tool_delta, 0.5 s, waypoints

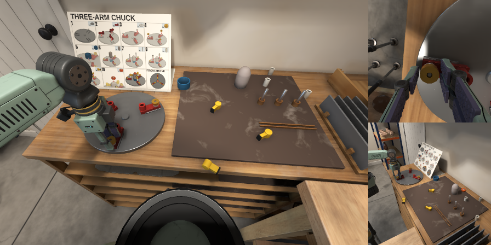R -235 428 278, 0 100 0, -9 0 100, 36. Camera 1337, 0 78 63, 100 0 0

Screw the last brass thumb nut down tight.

R500499500500500457484
